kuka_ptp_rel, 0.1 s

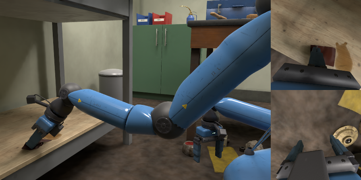R joints -41 18 84 0 -103 41, 432 90 157, 0 0 -100, 0 -100 0, 94. L joints 45 34 70 -13 -66 -160, 537 728 266, 29 57 -77, 89 -45 1, 2. Torso joints 16. Camera -259 666 590, 92 -35 -19, -36 -93 1

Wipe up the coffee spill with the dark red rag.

L: GRIP(0.0)
